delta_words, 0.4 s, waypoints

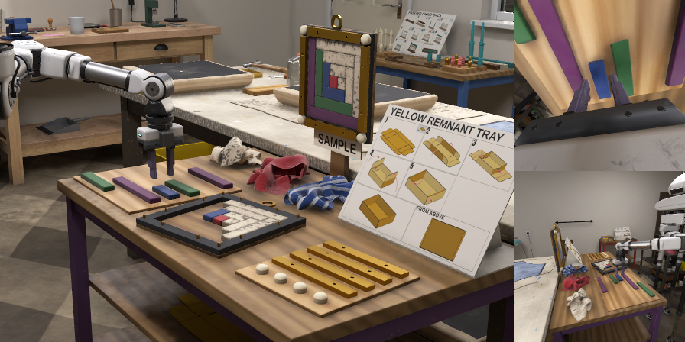R -244 578 1972, 1 100 0, 83 0 56, 38. Base. Camera 642, 0 28 96, 100 0 0

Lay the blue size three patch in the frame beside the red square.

R right 9 down 16 near 15 tipaway 1
